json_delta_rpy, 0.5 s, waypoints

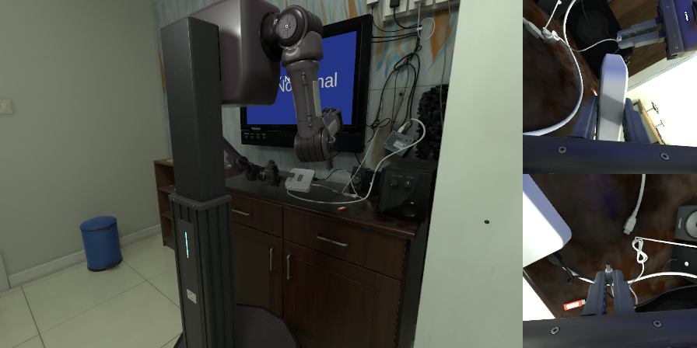R 463 -143 931, 30 -8 -95, 91 -28 31, 7. L 390 -2 874, 19 -98 -2, -57 -13 81, 27. Base. Camera -547 -613 1145, 74 63 -22, 64 -77 -2

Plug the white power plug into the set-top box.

{"right": {"position": {"x": 9.7, "y": 12.2, "z": -9.6}, "rotation": {"roll": -9.6, "pitch": 0.6, "yaw": 31.9}, "grip": 0.00}, "left": {"position": {"x": 27.8, "y": -9.3, "z": 5.4}, "rotation": {"roll": 1.1, "pitch": -12.7, "yaw": 7.8}, "grip": 0.00}}
